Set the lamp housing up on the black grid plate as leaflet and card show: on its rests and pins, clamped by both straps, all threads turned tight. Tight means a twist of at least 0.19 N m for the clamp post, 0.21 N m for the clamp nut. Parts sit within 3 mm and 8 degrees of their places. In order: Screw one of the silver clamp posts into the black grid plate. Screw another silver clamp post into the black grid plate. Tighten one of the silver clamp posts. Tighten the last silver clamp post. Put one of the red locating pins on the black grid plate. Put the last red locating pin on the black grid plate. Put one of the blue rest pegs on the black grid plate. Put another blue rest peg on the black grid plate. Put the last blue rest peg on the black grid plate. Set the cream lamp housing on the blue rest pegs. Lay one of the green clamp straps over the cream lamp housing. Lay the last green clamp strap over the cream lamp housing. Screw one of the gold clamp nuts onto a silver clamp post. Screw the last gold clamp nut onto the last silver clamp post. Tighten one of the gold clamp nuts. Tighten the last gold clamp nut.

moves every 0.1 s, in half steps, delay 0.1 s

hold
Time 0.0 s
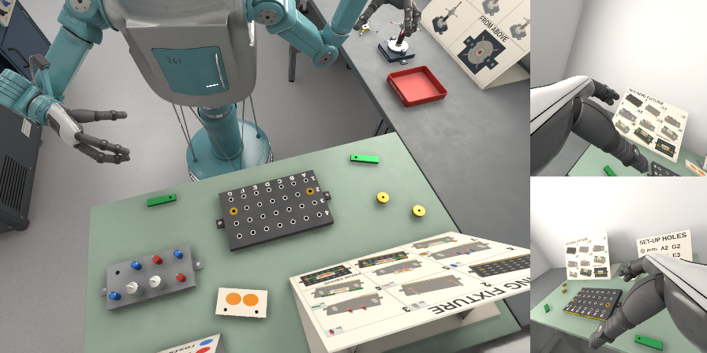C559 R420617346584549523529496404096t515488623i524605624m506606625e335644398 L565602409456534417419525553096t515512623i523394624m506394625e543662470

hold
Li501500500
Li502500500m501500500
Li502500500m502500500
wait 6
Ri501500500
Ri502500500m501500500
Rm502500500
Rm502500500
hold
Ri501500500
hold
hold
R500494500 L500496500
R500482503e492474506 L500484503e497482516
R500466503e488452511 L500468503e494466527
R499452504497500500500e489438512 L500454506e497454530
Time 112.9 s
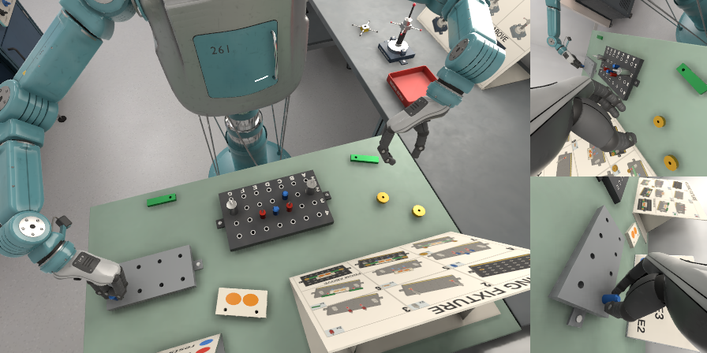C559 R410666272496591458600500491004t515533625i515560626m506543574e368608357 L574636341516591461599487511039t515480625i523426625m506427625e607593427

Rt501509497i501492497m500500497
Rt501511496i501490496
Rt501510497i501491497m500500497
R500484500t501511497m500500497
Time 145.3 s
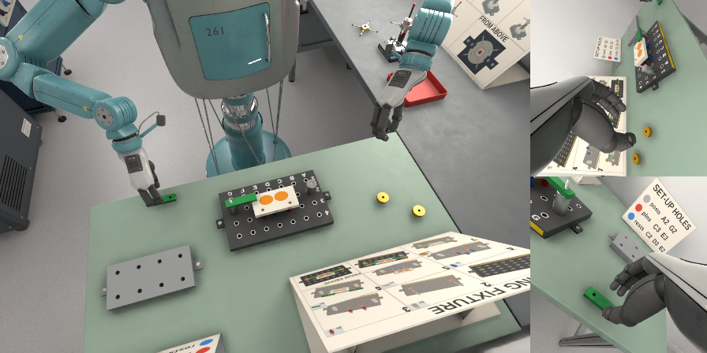C559 R423665335500600500524500403029t515525624i524568626m506568625e351605390 L569636359514592464572515568038t515480624i524427625m506427625e605580457

hold
R500518497
R497536495
R498540496
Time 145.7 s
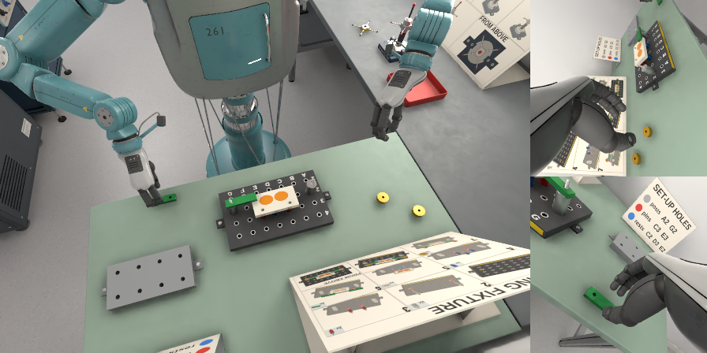C559 R423667335500600500524500403029t515525624i524568626m506568625e352606390 L569636359514592464572515568038t515480624i524427625m506427625e605580457

R500534497
R500522500
hold
hold
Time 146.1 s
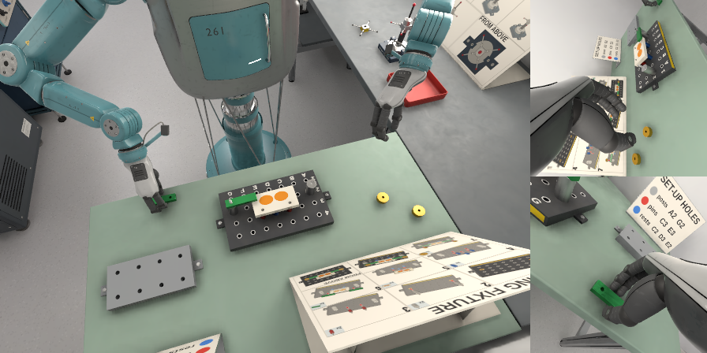C559 R423673334500600500524500403028t515525624i524568626m506568625e352609391 L569636359514592464572515568038t515480624i524427625m506427625e605580457

R499502499t500503500i500496500m500497500
Rt500505500i500494500m500495500
Ri500494500m500495500
Rt500505500i500493500m500495500
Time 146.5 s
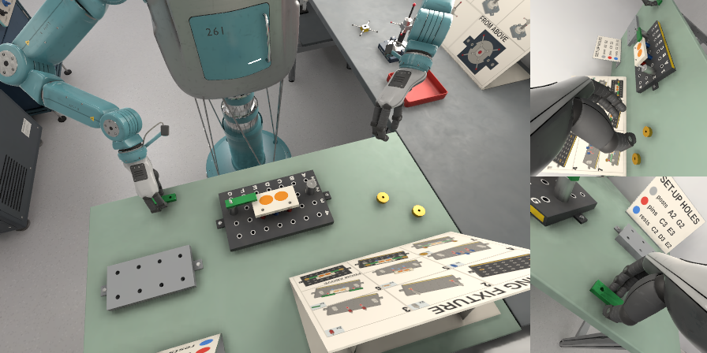C559 R423673334500600500524500403021t515528624i524564626m506564625e352609391 L569636359514592464572515568038t515480624i524427625m506427625e605580457

Rt500504500i500493500m500495500
Rt500499500i500497499m500495500
R499504501t500504499i499496499m500499499
Rt501511497i499495498m500497498
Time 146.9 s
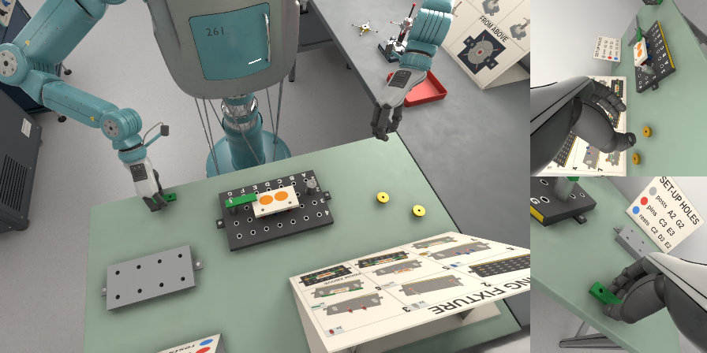C559 R423673334500600499524499403017t515529625i524561626m507561626e352609391 L569636359514592464572515568038t515480624i524427625m506427625e605580457

Rt501517495i498492497m499495497
Rm499494497
R499498501t502516495i498491497m499493497
R500476500
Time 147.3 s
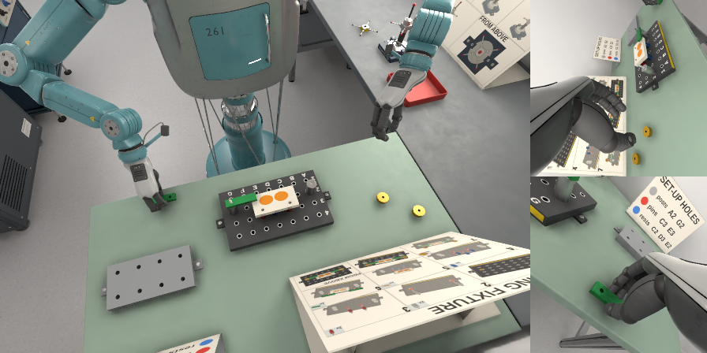C559 R423673334500600500524500403015t515531624i524561626m506561625e352609391 L569636359514592464572515568038t515480624i524427625m506427625e605580457

R506450500
R521434500
R540434501
R565448499
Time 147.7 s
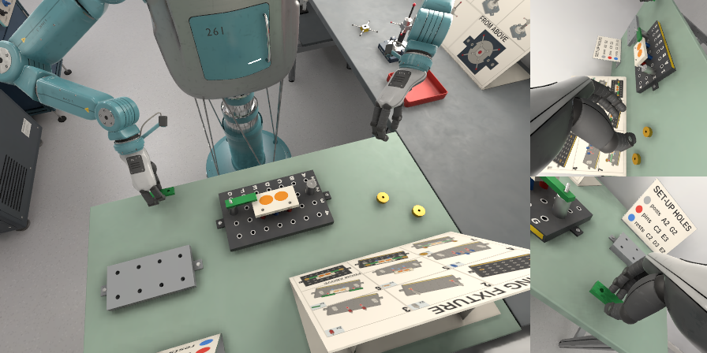C559 R427661334500600500524499403015t515531624i523561626m506561625e353607388 L569636359514592464572515568038t515480624i524427625m506427625e605580457

R585464501
R599476503500498500500e585560447
R606480501500496500500e596552444
R608484500
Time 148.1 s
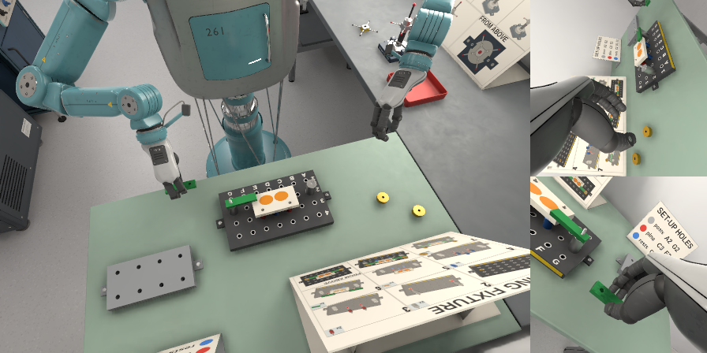C559 R447655334500600500525500403015t515531624i523561626m506561625e370619377 L569636359515592464572515568038t515480624i524427625m506427625e605580457

R606484501500498500500
R608484502500498500500
R608482502
R608484502500498500500
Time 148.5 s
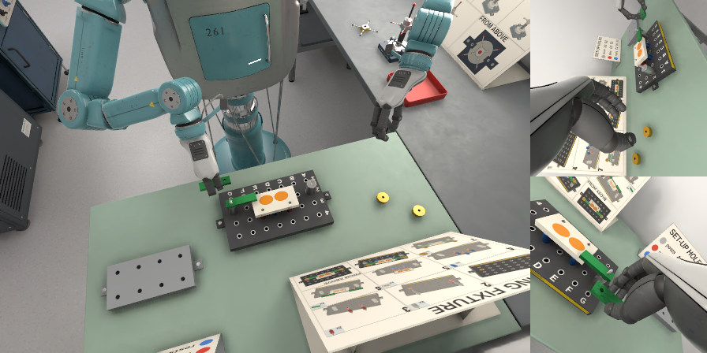C559 R470651335500600500527500404015t515531624i523561626m506561625e394626369 L569636359515592464572515568038t515480624i524427625m506427625e605580457

R608484502e606496474
R608482502499498499500e604488477
R606482501499498499500
R606484501500496500500
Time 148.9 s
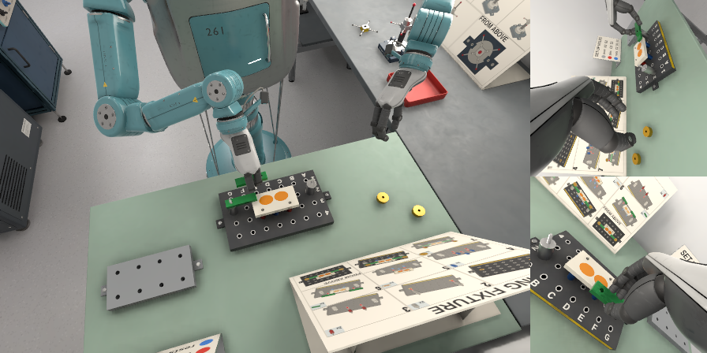C559 R492648335500600500528500404015t515531624i523561626m506561625e416624364 L569636359515592464572515568038t515480624i524427625m506427625e605580457

R606484501
R605486503499498499500
R595494502e579466501
R564514501e545468495
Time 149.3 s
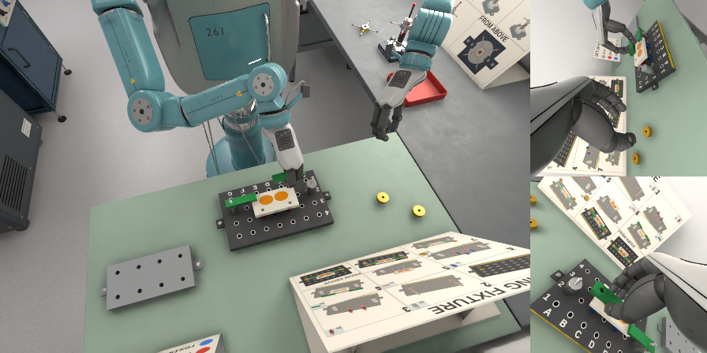C559 R514645336499600500529500404015t515531624i523561626m506561625e437618364 L569636359515592464572515568038t515480624i524427625m506427625e605580457

R530532500e512482492
R508528500e497496495
Re494500497
hold
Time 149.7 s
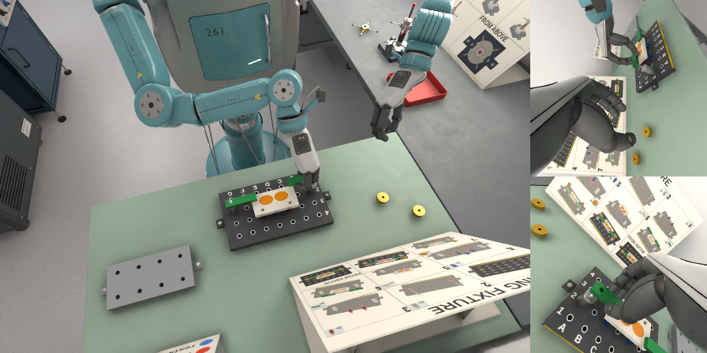C559 R518650336500600500529500404015t515531624i523561626m506561625e439616363 L569636359514592464572515568038t515480624i524427625m506427625e605580457

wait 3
Rt501515495
R501500499
hold
hold
